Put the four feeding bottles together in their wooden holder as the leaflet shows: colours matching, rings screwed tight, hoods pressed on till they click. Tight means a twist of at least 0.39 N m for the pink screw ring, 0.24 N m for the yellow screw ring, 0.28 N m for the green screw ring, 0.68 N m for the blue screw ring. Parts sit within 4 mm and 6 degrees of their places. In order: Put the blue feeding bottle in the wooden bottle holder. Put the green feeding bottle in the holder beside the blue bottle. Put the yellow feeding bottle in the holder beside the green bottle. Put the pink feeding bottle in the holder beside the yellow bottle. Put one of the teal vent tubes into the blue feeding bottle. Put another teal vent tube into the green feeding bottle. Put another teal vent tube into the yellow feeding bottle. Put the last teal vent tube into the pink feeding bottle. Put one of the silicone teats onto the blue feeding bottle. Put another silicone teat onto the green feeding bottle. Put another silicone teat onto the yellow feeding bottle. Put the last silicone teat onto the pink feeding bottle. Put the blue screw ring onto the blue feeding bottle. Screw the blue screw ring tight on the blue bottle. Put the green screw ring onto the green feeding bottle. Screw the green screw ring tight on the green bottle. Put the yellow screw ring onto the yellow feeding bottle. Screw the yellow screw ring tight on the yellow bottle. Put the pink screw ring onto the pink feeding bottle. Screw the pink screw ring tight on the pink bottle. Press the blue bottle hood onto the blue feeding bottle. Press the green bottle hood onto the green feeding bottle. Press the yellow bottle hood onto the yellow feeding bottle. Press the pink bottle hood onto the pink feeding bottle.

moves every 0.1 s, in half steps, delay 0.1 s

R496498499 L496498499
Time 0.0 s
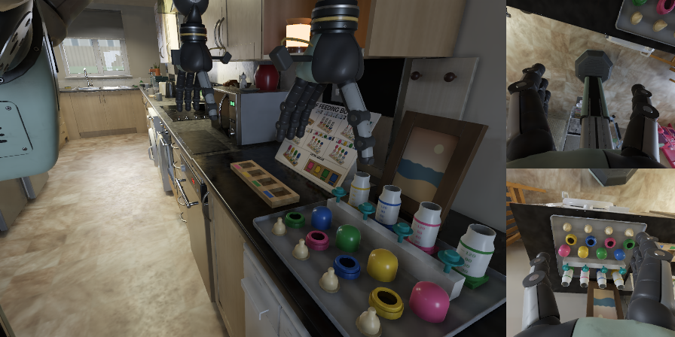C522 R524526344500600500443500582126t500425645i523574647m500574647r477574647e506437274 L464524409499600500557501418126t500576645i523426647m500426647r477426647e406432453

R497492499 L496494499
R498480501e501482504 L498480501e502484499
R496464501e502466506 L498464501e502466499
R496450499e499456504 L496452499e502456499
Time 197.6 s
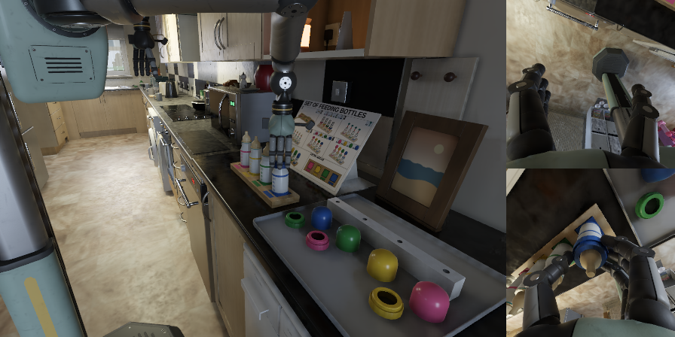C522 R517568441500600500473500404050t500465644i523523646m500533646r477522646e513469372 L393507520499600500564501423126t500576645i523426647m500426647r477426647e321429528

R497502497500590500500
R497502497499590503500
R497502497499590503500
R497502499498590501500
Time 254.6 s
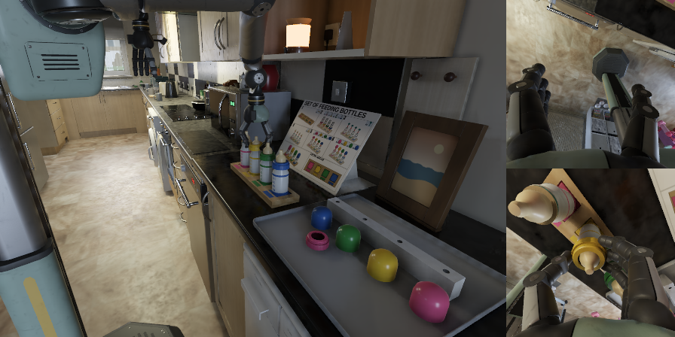C522 R499567481502600501598498482050t500464645i523520645m500531645r477521645e499461414 L392507520500600500564500423126t500576645i523426647m500426647r477426647e321428528

hold
hold
Rt500527492i500486495m500485497r500486496
hold
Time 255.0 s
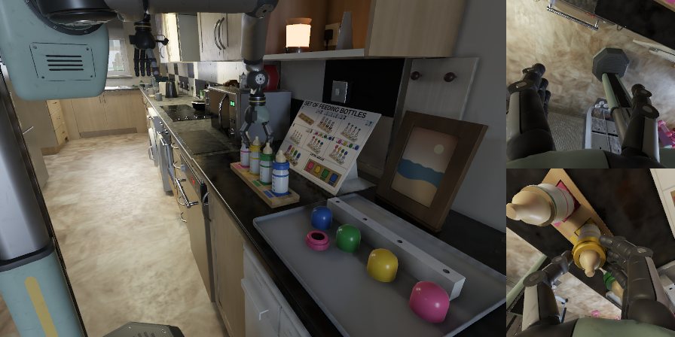C522 R499568482501600500598499482050t500465645i523521647m500532646r477522646e499461414 L393507520499600500564500423126t500576645i523426647m500426647r477426647e321428528

hold
R499498496501516502500
R499502496499552503500
R501504496498580501500
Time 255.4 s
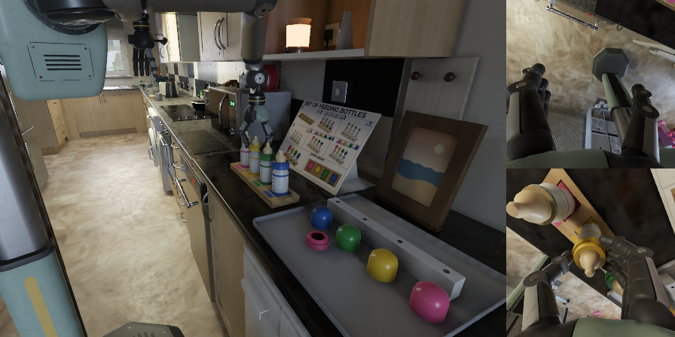C522 R499567481500600500596500472050t500465645i523521647m500532646r477523646e499463414 L393507520500600500564500423126t500576645i523426647m500426647r477426647e321428528

R500504494500590500500
R498504492500592500500
R498504492500590500500
R498504492498588501500
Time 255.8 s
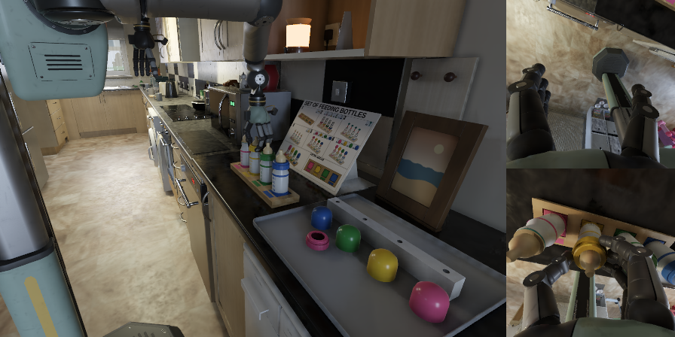C522 R499568481500600500558501418050t500465644i523521646m500532646r477523646e501468412 L393507520499600500564500423126t500576645i523426647m500426647r477426647e321428528

R498504492498590501500
R498504492498592501500
R498504492497590499500
R496504493497590499500
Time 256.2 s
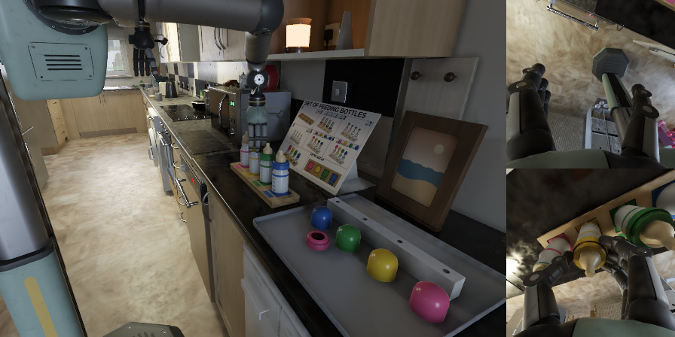C522 R498568481500600501493501400050t500465644i523521646m500532646r477522646e501473411 L393507520500600500564500423126t500576645i523426647m500426647r477426647e321428528

R496504493498590501500
R496504493498592501500
R496504493498590501500
R498504492498588501500
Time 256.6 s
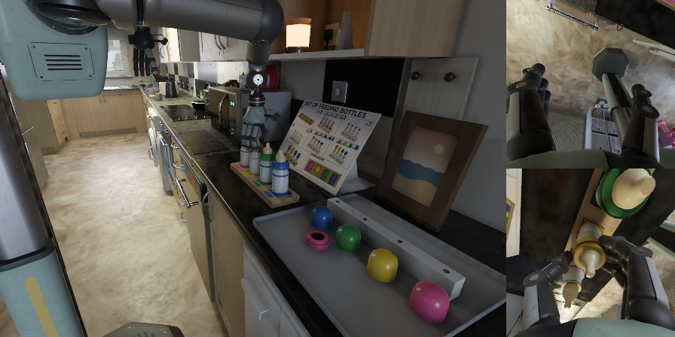C522 R498568481500600501431501428050t500465644i523521646m500532646r477522646e501478410 L393507520499600500564500423126t500576645i523426647m500426647r477426647e321428528

R496504495498588501500
R496504495496590501500
R496504495496590501500
R496504495498592501500
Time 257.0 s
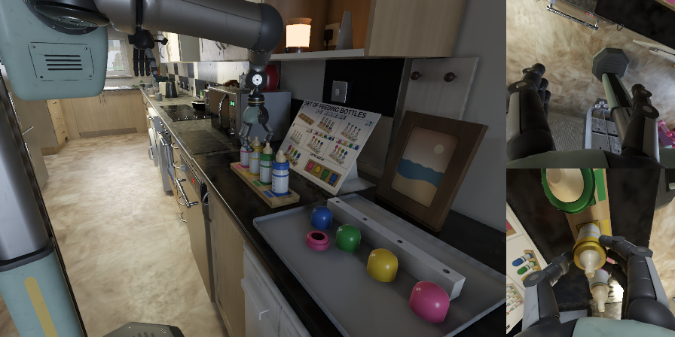C522 R498568482500600500401500487050t500465644i523521646m500532646r477522646e501482410 L393507520499600500564500423126t500576645i523426647m500426647r477426647e321428528

R496504495498590501500
R498504494498590501500
R499504496498592501500
R499502496500590500500
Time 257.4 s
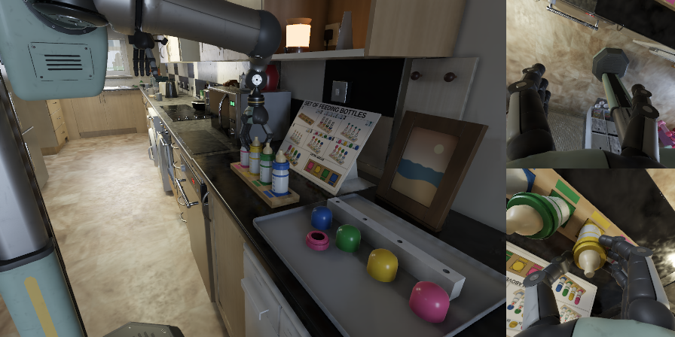C522 R498568482501600500415500553050t500465644i523521646m500532646r477523646e500484411 L393507520500600500564500423126t500576645i523426647m500426647r477426647e321428528

R498502494500588500500
R498502494498590501500
R499502496499590503500
R501504496500590500500
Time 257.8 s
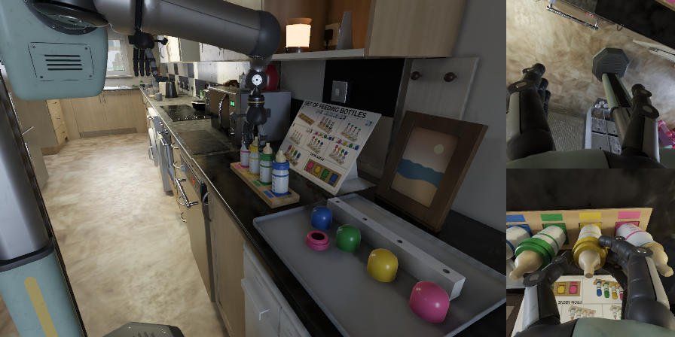C522 R498568482500600500468500595050t500465644i523521646m500532646r477523646e500484411 L393507520499600500564500423126t500576645i523426647m500426647r477426647e321428528

R500502494500592500500
R500502494498590501500
R498504494498590501500
R498504494498590501500t500526493i500485494m500484496
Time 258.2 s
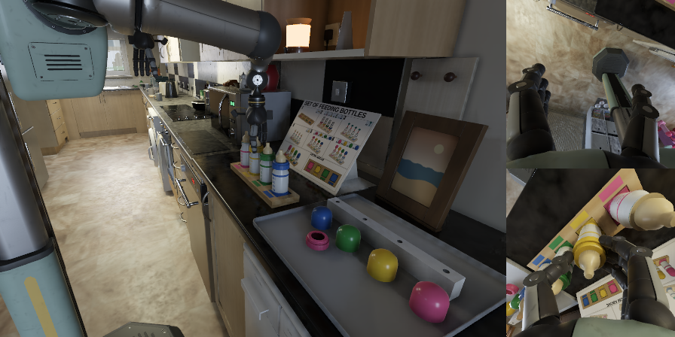C522 R499568482500600500535500594050t500465644i523521646m500532646r477523646e500484410 L393507520499600500564501423126t500576645i523426647m500426647r477426647e321428528

R500502494498590501500
R500504494498590501500
R498504494500574500500
R498502494500536500500
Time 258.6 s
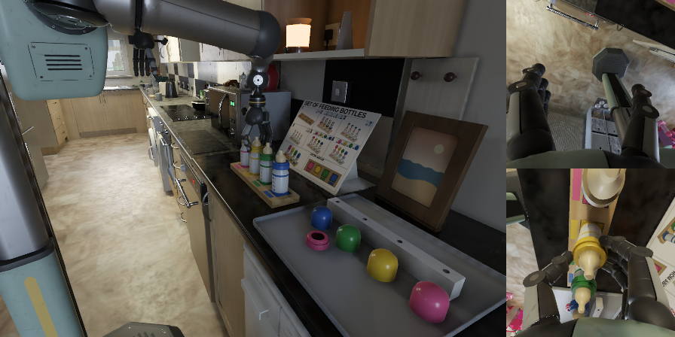C522 R499568482500600500586500551050t500465644i523520646m500532646r477522646e500484410 L393507520500600500564500423126t500576645i523426647m500426647r477426647e321428528

hold
R498502494500500500500
hold
hold
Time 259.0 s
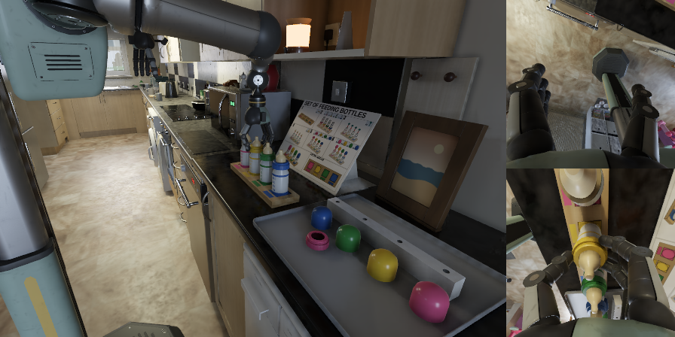C522 R499568482500600500590500543050t500465644i523520646m500532646r477522646e500484410 L393507520499600500564500423126t500576645i523426647m500426647r477426647e321428528

R499500496500500500500t500515497i500492497m500491498r500492498
Rt500501500i500499500m500499500r500499500e499486509
Rt500499500i500501500m500501500r500501500
R497500497500498500500e498488507
Rt500500499i500501500m500501500r500501500e498488507
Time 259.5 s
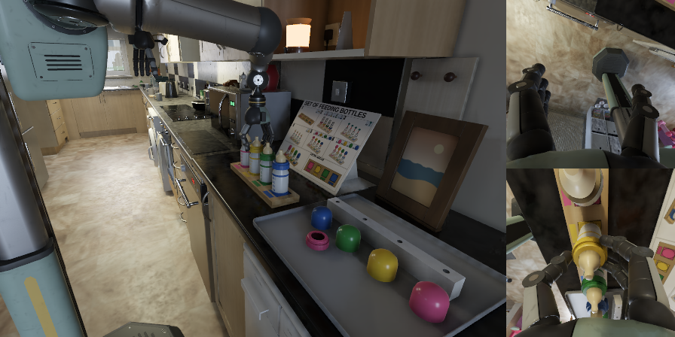C522 R499568482500600500591500542054t500463645i523522646m500534646r477524646e500482411 L393507520499600500564500423126t500576645i523426647m500426647r477426647e321428528

R499500496500492500500t500499500i500501500m500501500r500501500e498484507
R499500498500454500500t500496500i500504500m500504500r500504500e497460509
R498498501503414501500t500493500i500511500m500507500r500512500e498430520
R497496499503398501500i500516500m500506501r500514500
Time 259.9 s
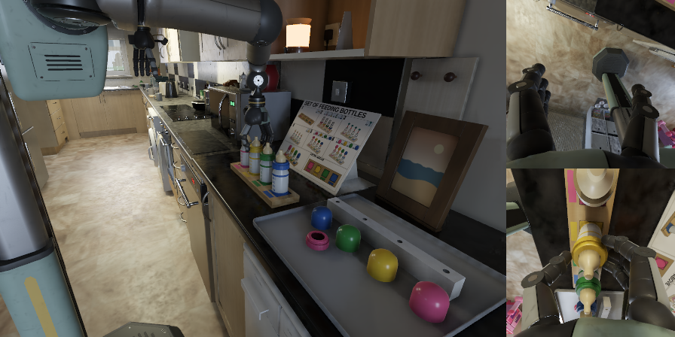C522 R498569482500600500571500570060t500460644i523527646m500537646r477528647e500472412 L393507520499600500564501423126t500576645i523426647m500426647r477426647e321428528

R499496496502396499500t500497500i500513500m500502500r500510500e493462511
R497498497500396500500t500500501i500506500m500499500 Le505494503
R499498498500394500500t500502501m500498500
R499500496500394500500t500503500m500498500
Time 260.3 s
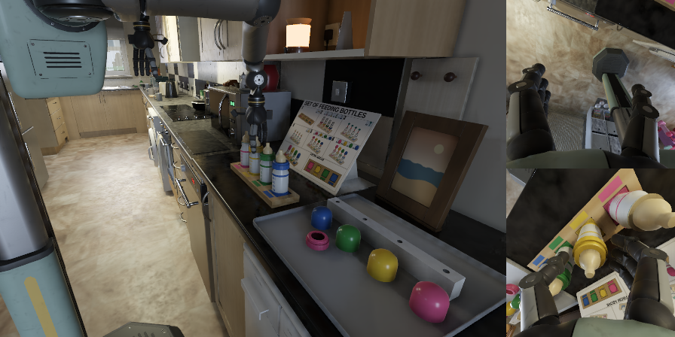C522 R498569482500600499500501600065t500457645i523538646m500539646r477538646e499466414 L393507520499600500564500423126t500576645i523426647m500426647r477426647e321428528

R499494498503394501500t500503500
R497498497503394501500
R497498497502394499500e486470515
R499498496502394499500
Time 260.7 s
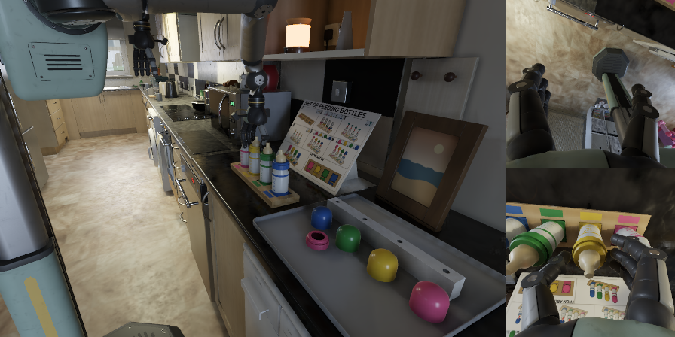C522 R498569482500600500428500569061t500460645i523538646m500538646r477538646e498460416 L393507520499600500564501423126t500576645i523426647m500426647r477426647e321428528

R499496496500394500500e492488509
R499498496500394500500e499502503
R500500494502394499500e499502503
R502500493502396499500e499504503
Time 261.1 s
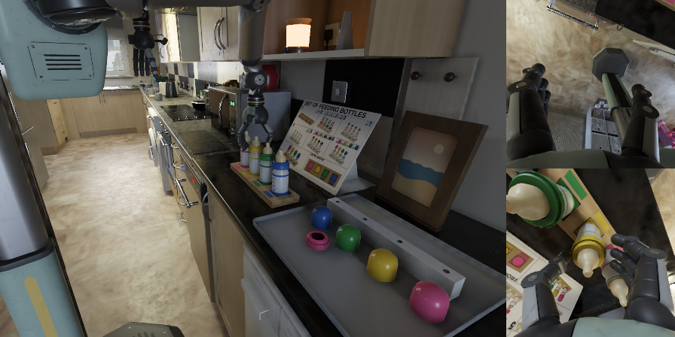C522 R498569481500600500400500496061t500460645i523538646m500538646r477538646e497458416 L393507520499600500564500423126t500576645i523426647m500426647r477426647e321428528

R501496496502396499500
R501498496500392500500e499504503
R499498496500394500500e501512502
R501500496502394499500
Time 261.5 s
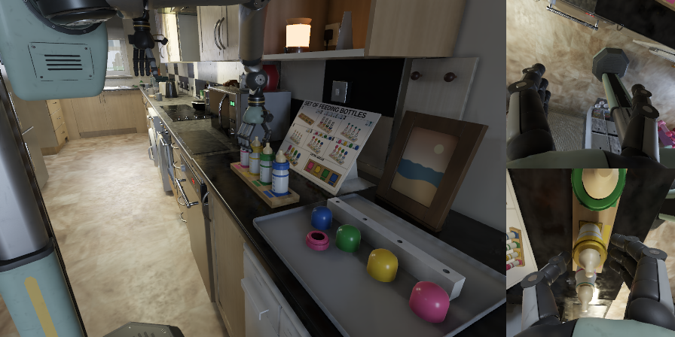C522 R498568481499600500434499425061t500460645i523538646m500538646r477538646e497458416 L393507520500600500564500423126t500576645i523426647m500426647r477426647e321428528

R503498497502396499500e499502503
R501498496500394500500e502508499
R501500496500396500500e499504503
R501498497502396499500e499504503
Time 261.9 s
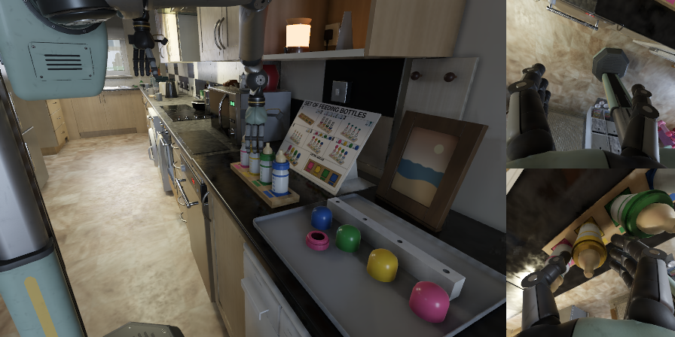C522 R498569481500600500508500400061t500460645i523538646m500538646r477538646e497457416 L393507520499600500564500423126t500576645i523426647m500426647r477426647e321428528

R499498498502394499500e499504503
R501498497502396499500e496498506
R501498497502396499500e497504505
R499498498500394500500e497506505
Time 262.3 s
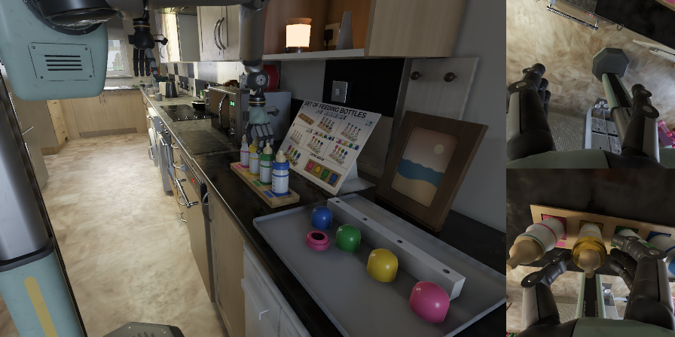C522 R499568481500600500577500436061t500460645i523538646m500538646r477538646e497457416 L393507520500600500564500423126t500576645i523426647m500426647r477426647e321428528

R499500498500402500500
R501498497500440500500
R499498498502478499500e499502503
hold
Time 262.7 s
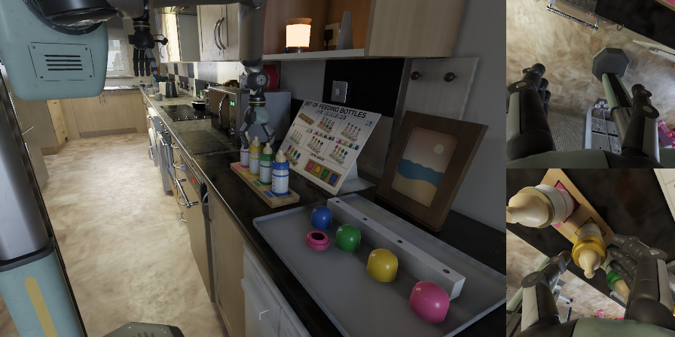C522 R499568481500600500598500478061t500460645i523538646m500538646r477538646e496456417 L393507520500600500564500423126t500576645i523426647m500426647r477426647e321428528

hold
Rt500502500i500498500m500498500r500498500
R499498496500502500500t500505500i500495500m500495500r500495500
R499498496
